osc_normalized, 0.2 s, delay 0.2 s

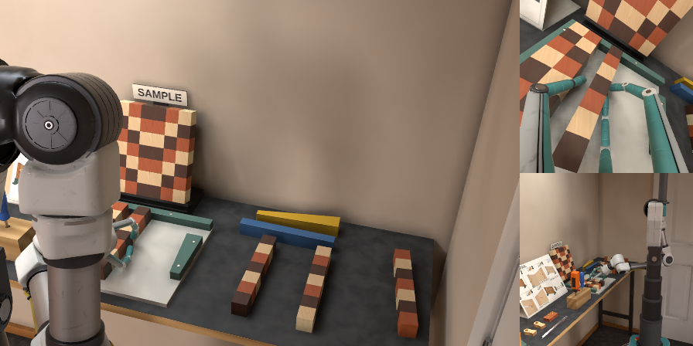R 465 -113 33, 75 -18 -64, -23 -97 0, 40, tips 0 -51 200, 13 5 200, -13 5 198. Base. Camera -566 -449 878, 85 2 -53, 4 -100 2

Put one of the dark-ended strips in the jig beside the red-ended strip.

[0.000, 0.002, 0.000, 0.000, 0.000, 0.000, 0.53, 0.000, 0.024, 0.001, 0.000, 0.000, 0.000, -0.001, 0.032, 0.014, 0.000, 0.000, 0.000]
